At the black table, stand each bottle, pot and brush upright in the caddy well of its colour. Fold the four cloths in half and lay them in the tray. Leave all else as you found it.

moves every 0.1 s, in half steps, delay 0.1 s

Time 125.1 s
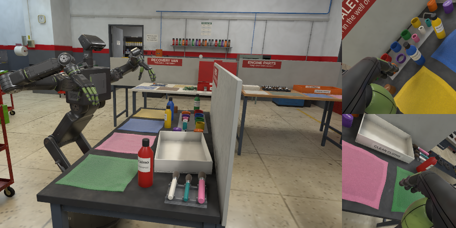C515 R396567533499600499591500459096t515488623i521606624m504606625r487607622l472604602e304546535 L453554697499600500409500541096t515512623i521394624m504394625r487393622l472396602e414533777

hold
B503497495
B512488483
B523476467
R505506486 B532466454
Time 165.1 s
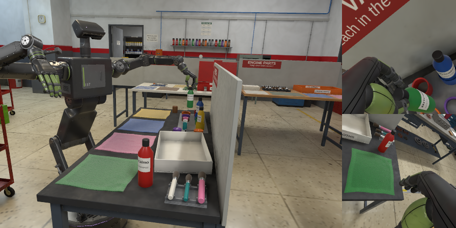C515 R373549493499600500578501438096t515488623i521606624m504606625r487607622l472604602e284529516 L538566688500600501400500501018t515471624i521439625m504437625r488444621l473443609e447519727

L479494427500508500500
L481496426500508500500
L483496426500508500500
L487496425500508500500
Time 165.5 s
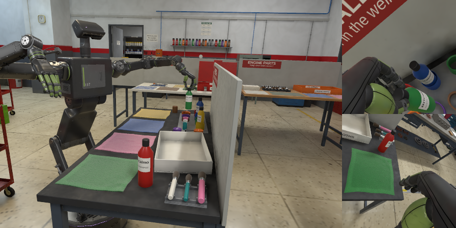C515 R373549492499600500578501438096t515488623i521606624m504606625r487607622l472604602e284529516 L535566672500600501400500506018t515471624i521439625m504437625r488444621l473443609e451525725

L489494426498508500500e546574461
L494494429500508500500e545566451
L503494433500508498500e542560446
L513498437e542558438
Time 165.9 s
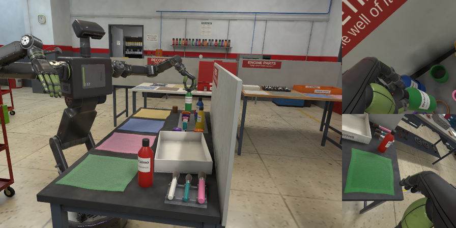C515 R373549492499600500578501438096t515488623i521606624m504606625r487607622l472604602e284529516 L533566656500600500401500512018t515471624i521439625m504437625r488444621l473443609e461540717

L526496442500504500500e542544431
L536496445
L545494451
L551496458i500512496
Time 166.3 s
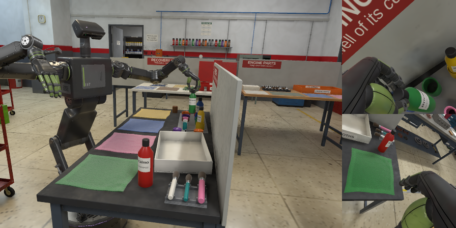C515 R373549492499600500578501438096t515488623i521606624m504606625r487607622l472604602e284529516 L540566644499600500401499515018t515471624i521439625m504437625r488444621l473443609e470550702

L549496465
L540496469
L528502480
L516510490
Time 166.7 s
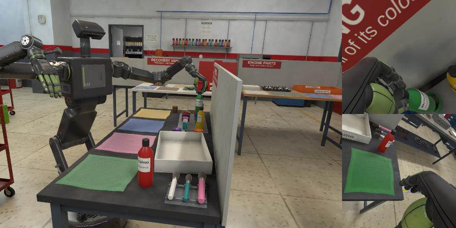C515 R373549492499600500578501438096t515488623i521606624m504606625r487607622l472604602e283529516 L550566636499600500401499515017t515471624i522440625m504437625r488444621l473443609e476551688

L505512497
L500510500
L498506500
hold
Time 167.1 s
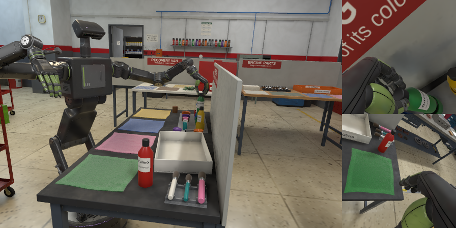C515 R373549492499600500578501438096t515488623i521606624m504606625r487607622l472604602e283529516 L552570635500600501401500515017t515471624i522440625m504437626r488444621l473443609e477552686

hold
hold
hold
L497496503
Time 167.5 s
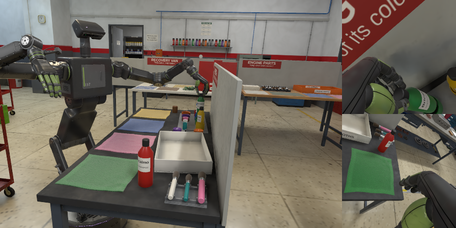C515 R373549492499600500578501438096t515488623i521606624m504606625r487607622l472604602e283529516 L552570635500600500401500515017t515471624i522440625m504437626r488444621l473443609e476552686

L497496505
hold
hold
Lt502479493i499511496m500511495
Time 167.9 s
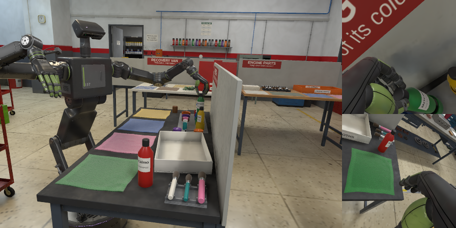C515 R373549492499600500578501438096t515488623i521606624m504606625r487607622l472604602e283529516 L552570635500600500401500515017t515471624i522440625m504437626r488444621l473443609e476552687

hold
hold
L498504500
L496512501
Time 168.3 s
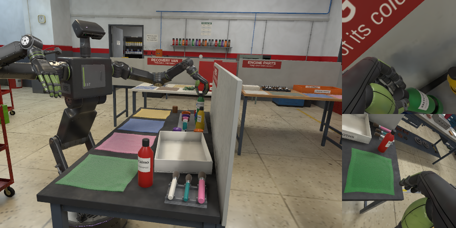C515 R373549492499600500578501438096t515488623i521606624m504606625r487607622l472604602e283529516 L552570635500600500401500515017t515471624i522440625m503438625r488444621l473443609e476552687

L496516501
L499516502
L499516502
L498516500
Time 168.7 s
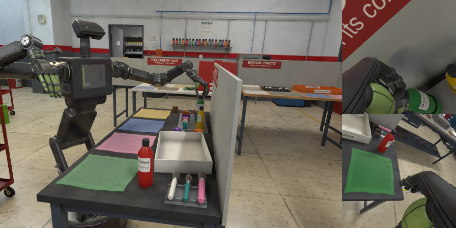C515 R373549492499600500578501438096t515488623i521606624m504606625r487607622l472604602e283529516 L552575636500600500401500515017t515471624i522440625m503438625r488444621l473443609e476554688

L498516500
L498516500
L498514500
L498516500
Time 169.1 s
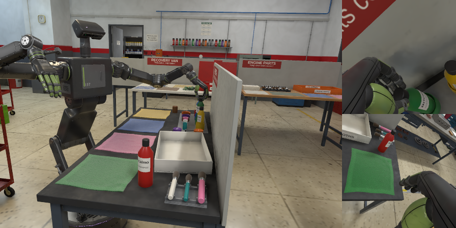C515 R373549492499600500578501438096t515488623i521606624m504606625r487607622l472604602e283529516 L552579635500600500401500515017t515471624i522440625m503438625r488444621l473443609e475556688

L498516500
L498516500
L498516500
L498512500
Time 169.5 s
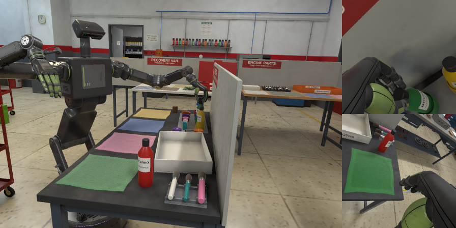C515 R373549492499600500578501438096t515488623i521606624m504606625r487607622l472604602e283529516 L552583635500600500401500515017t515471624i522440625m503438625r488444621l473443609e474557689

L499504502
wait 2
L496498501
hold
L498500500t500484495i499509497m501508496
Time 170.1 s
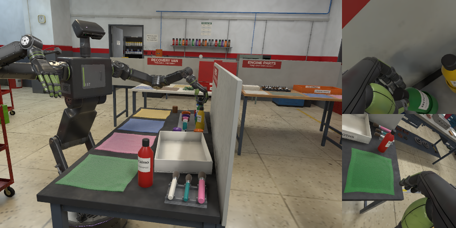C515 R373549492499600500578501438096t515488623i521606624m504606625r487607622l472604602e283529516 L552585635500600500401500515017t515471624i522440625m503438625r488444621l473443609e474558689

Lt500495499i500503499m500503499
Lt500501500i500499500m500499500r500499500l500499500
Lt500503500i500497500m500497500r500496500l500496500
Lt500505500i500495500m500495500r500494500l500494500
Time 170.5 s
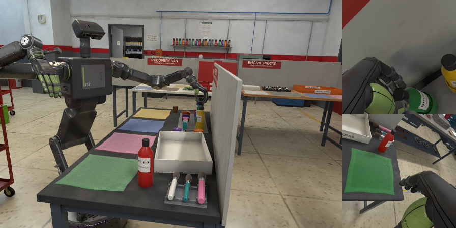C515 R373549492499600500578501438096t515488623i521606624m504606625r487607622l472604602e284529516 L552585635500600500401500515020t515472624i522438625m503436625r488444621l473443609e474558689

Lt500515500i500485500m500488500r500481500l498480501
L499498502t500512500i499481500m501486500r500483500l500482500
Lt500508500i499486500m501490500r500487500l500485500
Li499496500r500493500l501493499
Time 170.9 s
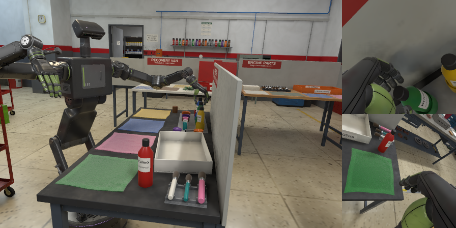C515 R373549492499600500578501438096t515488623i521606624m504606625r487607622l472604602e284529516 L552585636500600501401500515047t515485624i522422625m504424625r488426621l472424610e474558689

hold
Li500502500
hold
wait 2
L498486500t500505500i500494500m500494500r500493500l500494500
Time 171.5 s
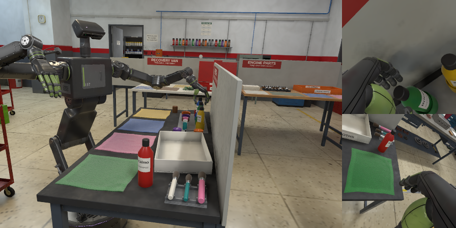C515 R373549492499600500578501438096t515488623i521606624m504606625r487607622l472604602e284529516 L552585636500600500401500515049t515485624i521421625m504422625r488422621l472419609e474558689

L497470503t500510500i500489500m500489500r500489500l500489499
L495456503r500490500
L493448506
L484450517500498500500
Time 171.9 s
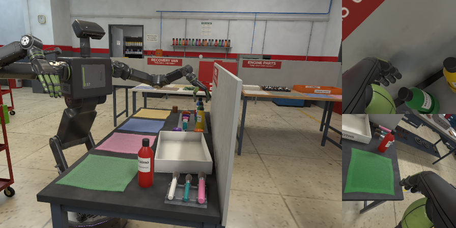C515 R373549492499600500578501438096t515488623i521606624m504606625r487607622l472604602e284529516 L551580636500600500401500515066t515493624i521412625m504412625r488412622l472409608e474556689

L471458532t500501500l500501500
L456476555498496500500e476482566
L444494572498492500500l500501501e461474590
L440502579500492500500l501501501
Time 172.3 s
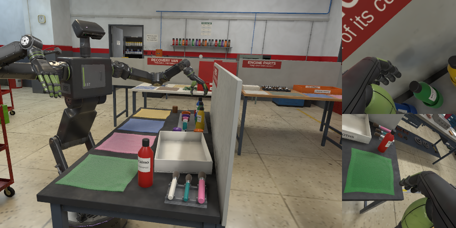C515 R373549492499600500578501438096t515488623i521606624m504606625r487607622l472604602e283528516 L544571644500600500401500512070t515496624i521410625m504411625r488411622l472409608e470551702

L439504578500494502500
L443506577500494502500l500499500
L449508573500492502500
L453512574500492502500e424344557
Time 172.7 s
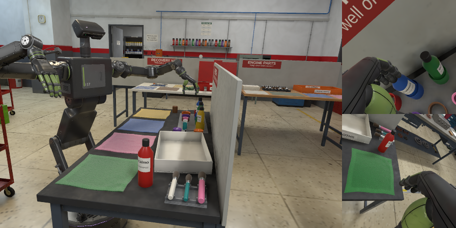C515 R373549492499600500578501438096t515488623i521606624m504606625r487607622l472604602e284529516 L532573661501600500400501506070t515496624i521410625m504411625r488411622l473410609e455531722

L458518579499492502500e425366536
L464522586498492500500
L469526588500490500500
L473530587500490502500
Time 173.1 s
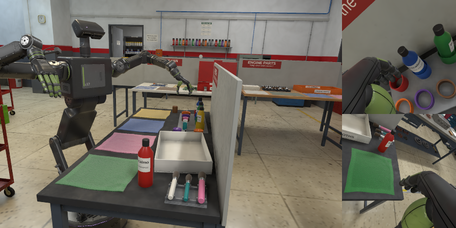C515 R373549492499600500578500438096t515488623i521606624m504606625r487607622l472604602e283528516 L524576676500600500400500501070t515496624i521410625m504411625r488411622l472409609e443511727

L475532587500492502500
L477530587500492500500
L477530587500492500500
L478530584500492500500
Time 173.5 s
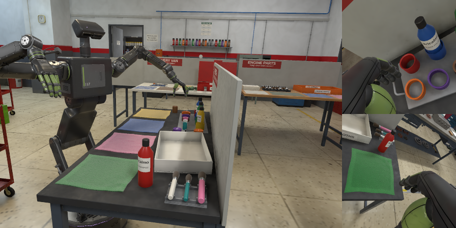C515 R373549492499600500578501438096t515488623i521606624m504606625r487607622l472604602e283528516 L518583695500600500400500495070t515496624i521410625m504411625r488411622l472409609e433503729

L478532582500492500500
L482530573500492500500
L484530560500494500500
L490536540
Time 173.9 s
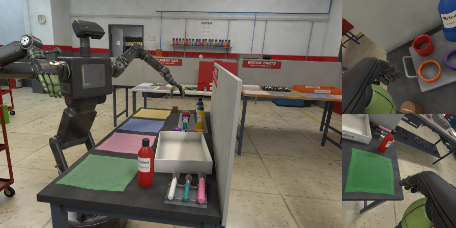C515 R373549493499600500578500438096t515488623i521606624m504606625r487607622l472604602e283528516 L513590713500600499401500489070t515496624i521410625m504411625r488411622l472409609e428500730

L493542522502498500500
L498540507
L500534502
L501526498
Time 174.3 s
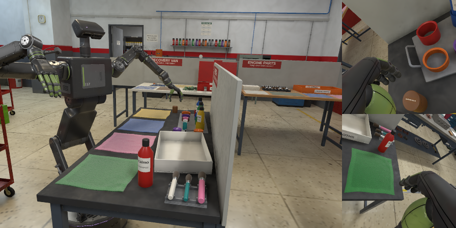C515 R373549493499600500578500438096t515488623i521606624m504606625r487607622l472604602e283528516 L512599719500600500401500487070t515496624i521410625m504411625r488411622l472409609e428504731

L501518498
L500510498
hold
hold
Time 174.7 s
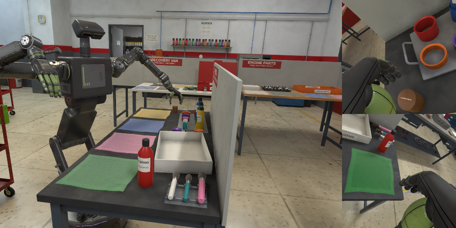C515 R373549493499600500578500438096t515488623i521606624m504606625r487607622l472604602e283528516 L512603719500600500401500487070t515496624i521410625m504411625r488411622l472409609e430508732

hold
hold
hold
L501498498
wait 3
L500508502
L499518504
